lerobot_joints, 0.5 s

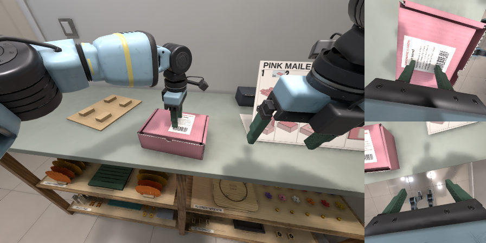R joints 155 41 -87 118 110 -96 78, 436 -158 196, 21 1 -98, 0 -100 -1, 100. L joints 145 11 -110 65 114 -85 -48, 620 78 90, 2 0 -100, -99 12 -2, 50. Torso joints 301. Base. Camera 231 11 376, 79 10 -60, 12 -99 0
{"right_j1.pos": 154.9, "right_j2.pos": 41.5, "right_j3.pos": -87.5, "right_j4.pos": 117.5, "right_j5.pos": 109.6, "right_j6.pos": -96.2, "right_j7.pos": 77.6, "right_grip.pos": 90, "left_j1.pos": 145.1, "left_j2.pos": 11.5, "left_j3.pos": -109.5, "left_j4.pos": 64.6, "left_j5.pos": 114.5, "left_j6.pos": -85.4, "left_j7.pos": -48.2, "left_grip.pos": 46, "t1.pos": 300.8, "forward.pos": 0.0, "left.pos": 0.0, "turn_left.pos": 0.0}

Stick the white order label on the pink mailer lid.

{"right_j1.pos": 154.9, "right_j2.pos": 41.4, "right_j3.pos": -87.5, "right_j4.pos": 117.5, "right_j5.pos": 109.7, "right_j6.pos": -96.2, "right_j7.pos": 77.6, "right_grip.pos": 90, "left_j1.pos": 143.4, "left_j2.pos": 8.2, "left_j3.pos": -108.8, "left_j4.pos": 56.5, "left_j5.pos": 114.2, "left_j6.pos": -87.9, "left_j7.pos": -52.3, "left_grip.pos": 46, "t1.pos": 300.6, "forward.pos": 0.3, "left.pos": -0.1, "turn_left.pos": 0.0}
